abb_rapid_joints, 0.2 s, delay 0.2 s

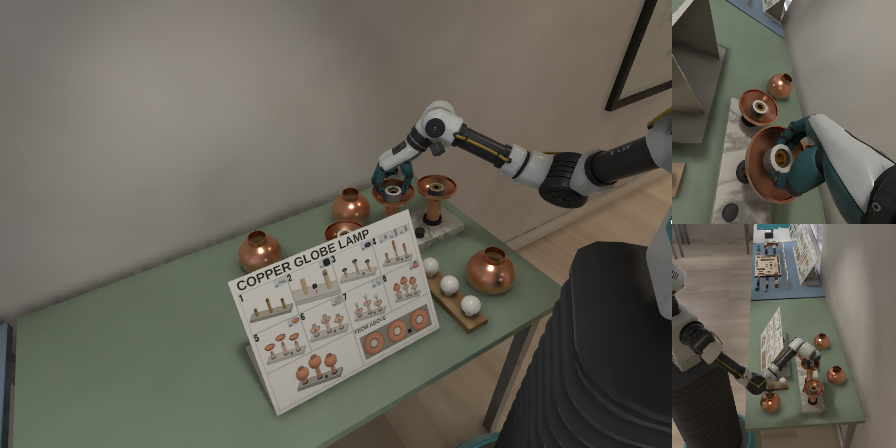R joints 22 34 89 46 -77 -20, 526 -401 196, -1 0 -100, 94 35 -1, 34, tips 14 21 124, 25 70 125, 6 71 125, -10 43 56, -22 42 51. Torso joints 454. Base. Camera 315 512 857, 30 -71 -64, -94 -35 -5
MoveAbsJ [21.6,34.0,88.9,46.4,-76.5,-20.4], vmax, fine, tool0;
g_MoveTo 34.3;
Set_thumb [13.7,21.3,124.1];
Set_index [24.8,70.4,124.8];
Set_middle [5.7,70.9,125.4];
Set_ring [-9.7,43.0,55.7];
Set_little [-21.8,41.8,51.0];
Set_torso [454.4];
Set_base [0.0,0.0,0.0];

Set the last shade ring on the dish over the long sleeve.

MoveAbsJ [19.9,19.2,92.4,0.2,-80.4,30.2], vmax, fine, tool0;
g_MoveTo 19.4;
Set_thumb [16.9,45.2,118.2];
Set_index [22.7,59.5,122.6];
Set_middle [5.7,59.6,122.1];
Set_ring [-9.8,43.3,55.5];
Set_little [-21.5,41.8,51.0];
